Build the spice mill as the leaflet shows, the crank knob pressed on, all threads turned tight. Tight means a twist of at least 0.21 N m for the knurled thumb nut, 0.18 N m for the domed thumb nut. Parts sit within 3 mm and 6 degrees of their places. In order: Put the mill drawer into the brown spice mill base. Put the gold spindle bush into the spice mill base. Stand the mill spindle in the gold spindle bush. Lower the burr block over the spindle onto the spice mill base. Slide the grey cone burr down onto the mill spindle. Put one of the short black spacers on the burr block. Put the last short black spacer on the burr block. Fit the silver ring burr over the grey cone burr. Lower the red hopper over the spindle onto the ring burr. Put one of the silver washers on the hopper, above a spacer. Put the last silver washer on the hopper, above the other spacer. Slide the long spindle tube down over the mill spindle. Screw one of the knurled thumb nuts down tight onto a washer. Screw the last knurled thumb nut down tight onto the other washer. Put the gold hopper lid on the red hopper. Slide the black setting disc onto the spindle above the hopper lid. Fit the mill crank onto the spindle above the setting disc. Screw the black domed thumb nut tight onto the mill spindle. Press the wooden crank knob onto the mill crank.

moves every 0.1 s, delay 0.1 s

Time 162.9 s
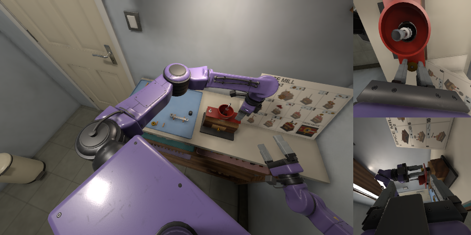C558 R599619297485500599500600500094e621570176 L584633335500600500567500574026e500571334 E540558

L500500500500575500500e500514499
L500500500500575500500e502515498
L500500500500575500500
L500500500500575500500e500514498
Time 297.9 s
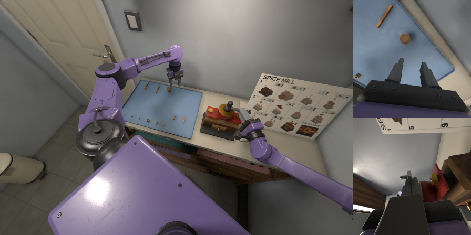C558 R581619338485500599500600500007e620574220 L495641403500600499594500534044e436577345 E540558

L473516524501488501500
L486508513501493501500
L494503506
hold
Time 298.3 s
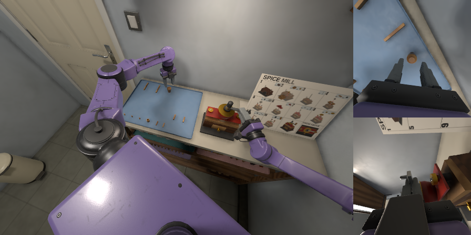C558 R581619338485500599500600500007e620574220 L486647411500600499588501548044e436578345 E540558

hold
hold
L500506500
L500513500
L500523499
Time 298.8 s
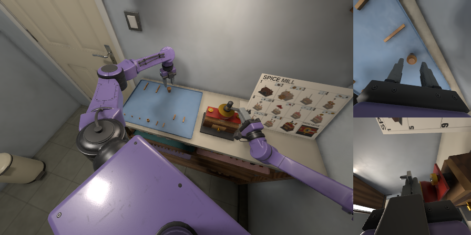C558 R581619338485500599500600500007e620574220 L486647411499600500588501548044e436578345 E540558

L499528499
L499525500
L500517500501500499500
L500508500
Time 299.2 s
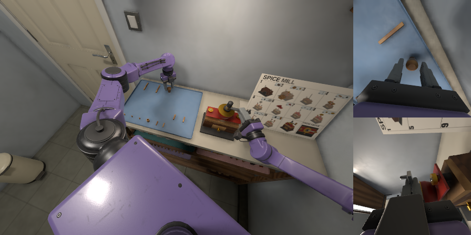C558 R581619338485500599500600500007e620574220 L486656411499600500588501548044e438581345 E540558

L500503500500500500460
L500501500500500500460
L500500500500500500460
L500500500500500500490
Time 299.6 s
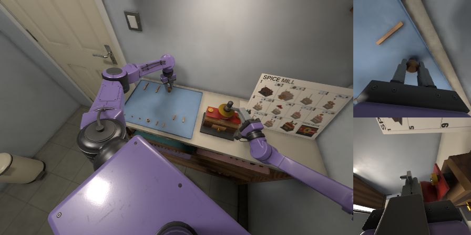C558 R581619338485500599500600500007e620574220 L486657411500600500588500548030e438582345 E540558

L500499500500500500490e499503499
L501494499500500500490
L504487497
L512477490
L524469482
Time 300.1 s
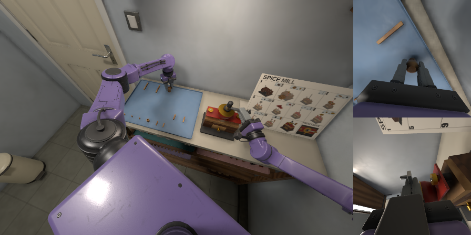C558 R581619338485500599500600500007e620574220 L486656411500600500588500548030e438582345 E540558

L538465471
L547465464e504490502
L554467459e510492503
L556467457e517492505
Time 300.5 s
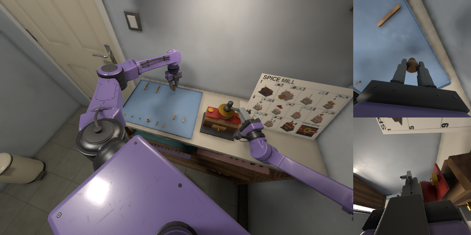C558 R581619338485500599500600500007e620574220 L497645403500600501588500548030e437577345 E540558

L557467457e523491506
L557467457
L557468457
L557467457
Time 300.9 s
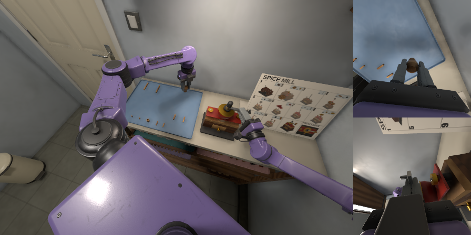C558 R581619338485500599500600500007e620574220 L519632387500600501588500548030e446573347 E540558

L556468457e538486503
L557467457e542487501
L556468457
L557467457
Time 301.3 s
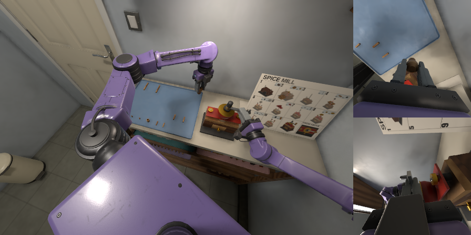C558 R581619338485500599500600500007e620574220 L536623374500600500588500548030e456570348 E540558

L556467457
L557467457e550480487
L556468457e553482483
L557468457e555484478
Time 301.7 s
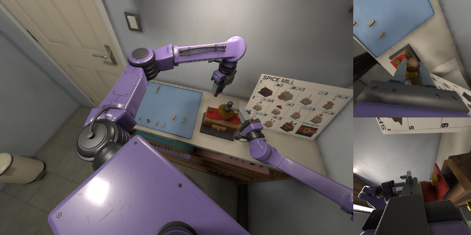C558 R581620338485500599500600500007e620575221 L555612359499600500588500548030e473563346 E540558

L556467457e557481472
L556468457e556482466
L553472459e553485462
L548479463e548490461
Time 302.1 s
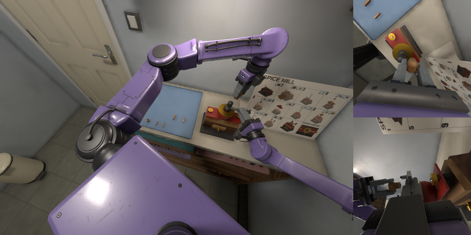C558 R581619338485500599500600500007e620574220 L575600345499600500588501548030e492556337 E540558

L536495472
L523512482
L511524492
L504527498
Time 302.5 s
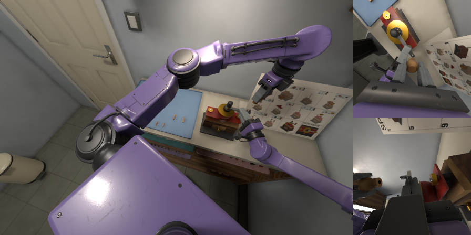C558 R581619338485500599500600500007e620574221 L589598334499600500588500548030e507555326 E540558

L501523500
L500518500
L499511500
L499506500
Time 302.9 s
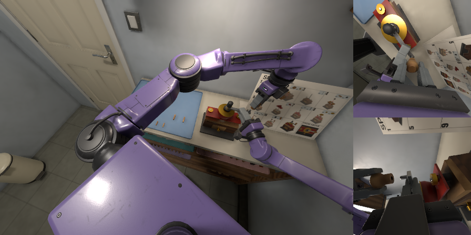C558 R581619338485500599500600500007e620574220 L590605333500600500588500548030e507558326 E540558

hold
hold
hold
L499501500
hold
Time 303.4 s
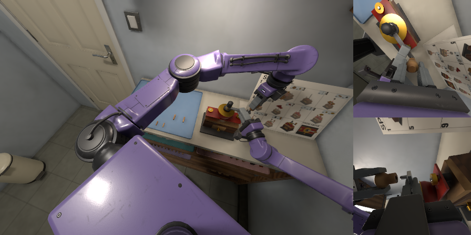C558 R581619338485500599500600500007e620574220 L590607333500600500588500548030e506558327 E540558

L498503500499500500500
L498504500
L498505500
L499506500
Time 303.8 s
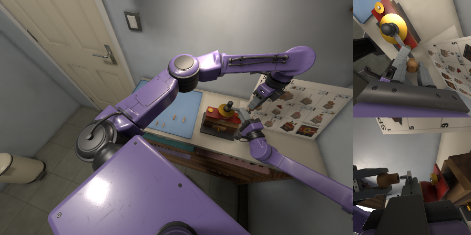C558 R581619338485500599500600500007e620574220 L589608334500600499588500548030e506559327 E540558

L500506500
L500506500
L500505500
hold
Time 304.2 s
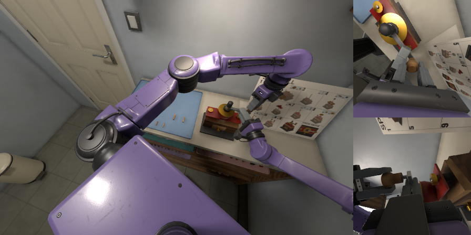C558 R581619338485500599500600500007e620574220 L589610334500600499588501548030e506560328 E540558

Le499505501
hold
hold
hold
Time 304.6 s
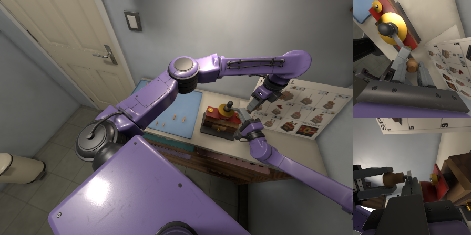C558 R581619338485500599500600500007e620574220 L589610334500600499588500548030e506561328 E540558

hold
L499502500
L500504500
L500507500
L500509500
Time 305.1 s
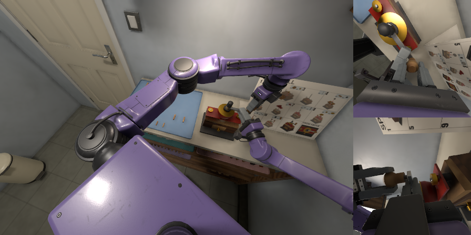C558 R581619338485500599500600500007e620574220 L589612334500600499588501548030e506562328 E540558

L500511500
L499511500
L499512500
L499513501
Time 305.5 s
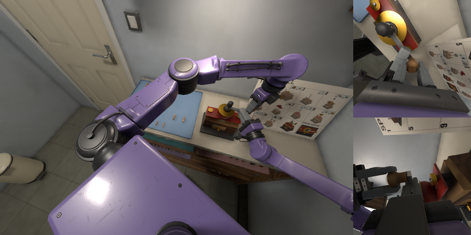C558 R581620338486499599499600501007e620575221 L590613334500600499588500548030e506562329 E540558

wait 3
L499508502
L499506502
L499502502
L498498502
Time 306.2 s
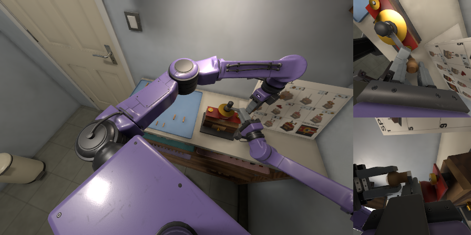C558 R581620338486499599499600501007e620575221 L590614334500600499588500548030e506562329 E540558

L498496502
L499495501
hold
hold
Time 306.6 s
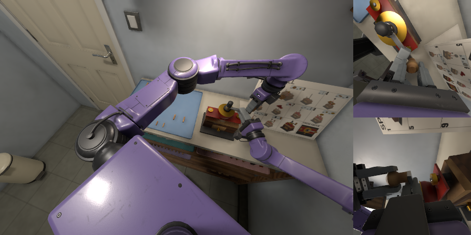C558 R581619338485500599500600500007e620574220 L589613334500600499588500548030e505562328 E540558

hold
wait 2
L499497500500500500510
L499498500500500500508
hold
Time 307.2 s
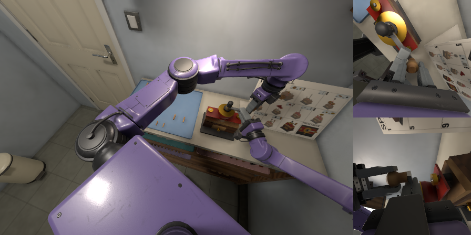C558 R581619338485500599500600500007e620574220 L589613334500600499588500548034e505562328 E540558

hold
L500499500
L500495500
L500487500500500500503
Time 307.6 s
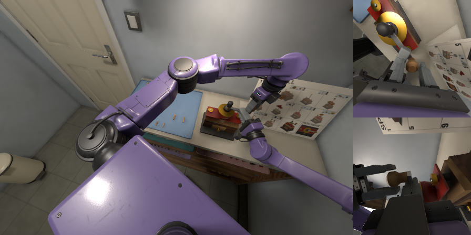C558 R581619338485500599500600500007e620574220 L589612334500600499588500548038e505561328 E540558

L499478500
L499468500500500500512e503486495
L500461499e502485493
L500462499500500500506
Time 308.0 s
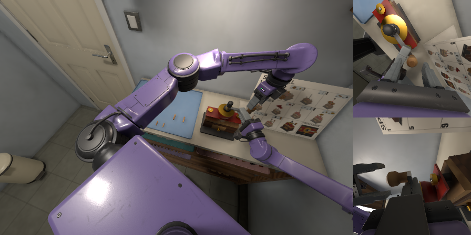C558 R581619338485500599500600500007e620574220 L589604334500600499588500548054e506558327 E540558

L500468500
L499479500
L500489500
L500496500
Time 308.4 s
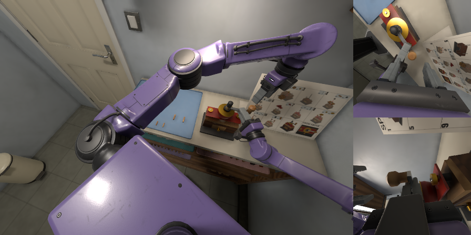C558 R581619338485500599500600500007e620574221 L589594334500600499588500548060e507553325 E540558

hold
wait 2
R500498499500499498500
R501497498500499496500
hold
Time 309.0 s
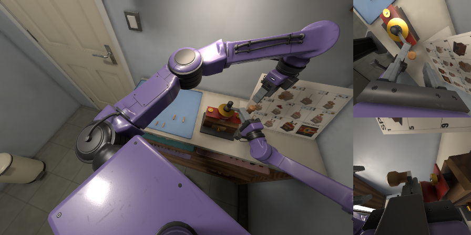C558 R581619338485500599500600500007e620574220 L589593334500600499588500548060e507553325 E540558

hold
hold
hold
R501499500501500500500
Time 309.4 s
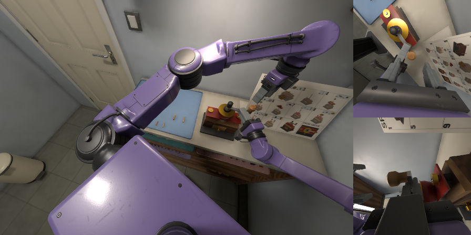C558 R581619338484500599503600500007e620573220 L589593334500600499588500548060e507553324 E540558

R501500500501500501521
hold
hold
hold
